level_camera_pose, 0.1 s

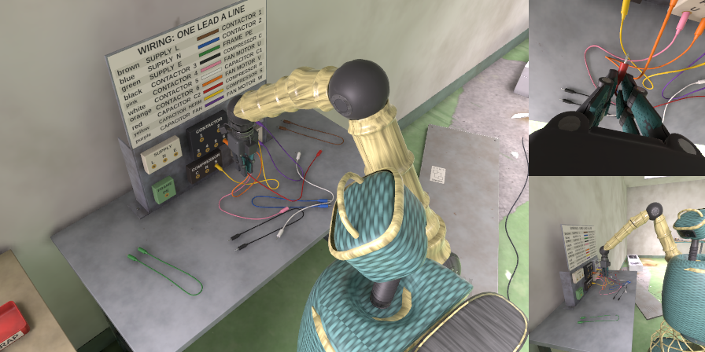R -68 1042 1053, -1 100 2, 78 0 62, 10. Base. Camera 1193, 0 72 70, 100 0 0
R483760513499600502578500562010 B500500500

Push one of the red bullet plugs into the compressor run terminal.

R475771509498600502575500566000
